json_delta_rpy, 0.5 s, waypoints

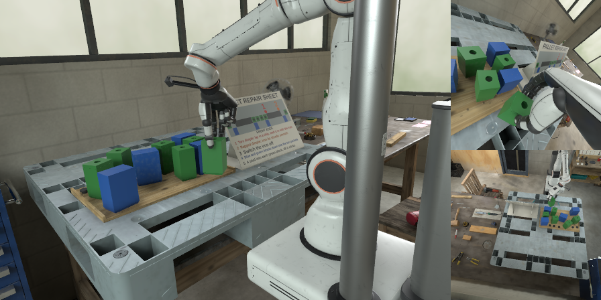R 534 -27 1147, 1 1 -100, 56 -83 -1, 54, tips 22 27 177, 34 102 178, 9 102 178, -14 60 80, -31 59 72. Base. Camera -249 589 1396, 73 -62 -28, -66 -75 -6

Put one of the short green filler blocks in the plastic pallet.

{"arm": {"position": {"x": -48.6, "y": -80.4, "z": -5.2}, "rotation": {"roll": -0.7, "pitch": 0.4, "yaw": -21.6}, "grip": 0.29, "thumb": {"thumb_x": 0.9, "thumb_y": 19.8, "thumb_z": -3.0}, "index": {"index_x": -1.0, "index_y": -10.0, "index_z": -2.0}, "middle": {"middle_x": 0.0, "middle_y": -11.0, "middle_z": -3.0}, "ring": {"ring_x": 0.1, "ring_y": 1.7, "ring_z": -0.4}, "little": {"little_x": 0.6, "little_y": 0.0, "little_z": -0.4}}, "base": {"forward": 0.0, "left": 0.2, "turn_left": 0.0}}
